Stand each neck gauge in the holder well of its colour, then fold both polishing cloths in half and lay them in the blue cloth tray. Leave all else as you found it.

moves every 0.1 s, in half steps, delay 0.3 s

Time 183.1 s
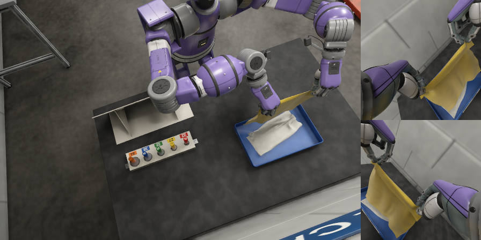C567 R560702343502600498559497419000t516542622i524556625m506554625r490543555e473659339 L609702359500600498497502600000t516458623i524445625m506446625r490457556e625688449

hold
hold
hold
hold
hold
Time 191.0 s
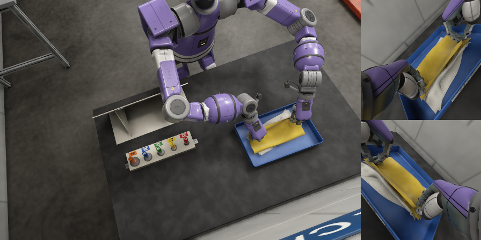C567 R562763338495600508559510420000t516542622i524556625m506554625r490543555e477692341 L609763357500599510497490599000t516458623i524445625m506446625r490457556e617710450

R504502485494500495500i499495498 L506502482491500498500t501490496
R503502490494504498500t500502499i499501499m500500499r500499502 L505502486494496501500t500497499i499501500m500499499r500501502
R502500494497508500500t500488502i500511501m500511501r500497506 L503500492497492500500t500512501i500489500m500488500r500502506
R501500498500510500500t499478502i500517501m500519501r500498506 L502498497500490500500t499521502i500482501m500481501r500501507
R503498500500512497500t499478502i500515501m500518501r500498507 L500498497500488500500t499522501i501482500m500482501r500500507
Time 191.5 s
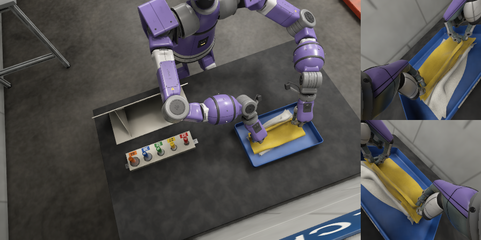C567 R563763335498600504559504419000t516542622i524556625m506554625r490543556e477693341 L611763353500600504496496600000t516458623i523445625m506446625r490457556e616711450

R503500500498512499500t500487500m500510500r500499506 L501498496498488499500i500490500r500501505
R503498500500510500500i500503500 L501500496498488499500t500505500
R503498500500510500500t500499500 L501500496500488500500
R502500497500512500500 L501500496500490500500
R502500497500512500500 L501500496500490500500
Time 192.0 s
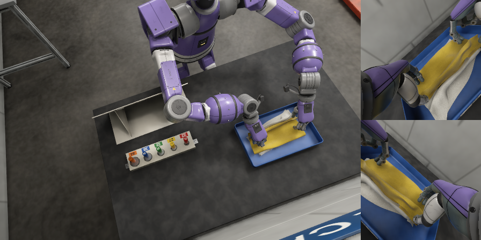C567 R563763334498600503551503414039t515520624i523573626m506574625r490540565e479694342 L611763352500600503487497599039t515480624i524426625m506426625r490459565e616712449

R501500498500510500500 L501500496498490499500
R502500501498506499500
L500500500500498500500
hold
hold
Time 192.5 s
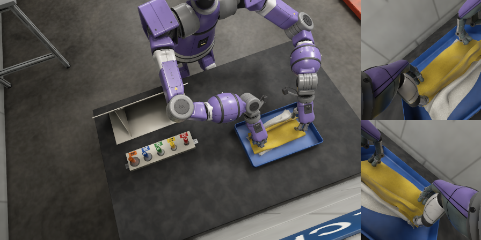C567 R564762334499600503543503410040t515519624i523574626m506574625r490540566e481694342 L611763351499600503478497598040t515481624i523426625m506425625r490460566e615713448

R501508498 L501506498
R501516496 L501514496
R501520496 L501518496
R501518496497500500500 L501516496497500500500
L501510498
R500506500
